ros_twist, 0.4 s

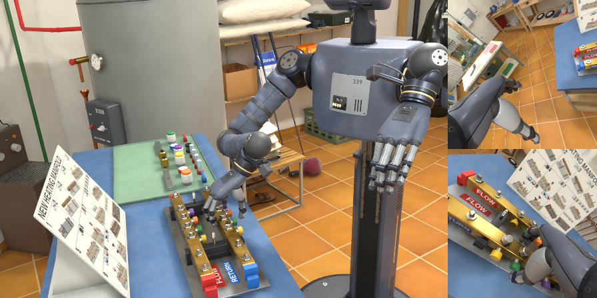R 531 -131 62, -1 -3 -100, 88 -48 0, 65, tips 15 7 124, 24 86 125, 6 86 125, -10 42 64, -21 39 58. L 500 300 307, 0 0 -100, -100 0 0, 96, tips 15 12 123, 21 -106 124, 4 -106 125, -13 -107 122, -28 -104 102. Base. Camera 1231 609 682, -64 -67 -38, -70 71 -8

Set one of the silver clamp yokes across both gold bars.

right_twist: {linear: {x: 0.001, y: 0.000, z: 0.072}, angular: {x: 0.00, y: 0.00, z: 0.00}}
right_gripper: {position: 0.065}
right_thumb: {thumb_x: 0.000, thumb_y: 0.000, thumb_z: 0.000}
right_index: {index_x: 0.000, index_y: 0.000, index_z: 0.000}
right_middle: {middle_x: 0.000, middle_y: 0.000, middle_z: 0.000}
right_ring: {ring_x: 0.000, ring_y: -0.005, ring_z: 0.004}
right_little: {little_x: 0.000, little_y: 0.000, little_z: 0.005}
left_twist: {linear: {x: 0.000, y: 0.000, z: 0.000}, angular: {x: 0.00, y: 0.00, z: 0.00}}
left_gripper: {position: 0.096}
left_thumb: {thumb_x: 0.000, thumb_y: 0.000, thumb_z: 0.000}
left_index: {index_x: 0.000, index_y: 0.000, index_z: 0.000}
left_middle: {middle_x: 0.000, middle_y: 0.000, middle_z: 0.000}
left_ring: {ring_x: 0.000, ring_y: 0.000, ring_z: 0.000}
left_little: {little_x: 0.000, little_y: 0.000, little_z: 0.000}
cmd_vel: {linear: {x: 0.000, y: 0.000}, angular: {z: 0.000}}
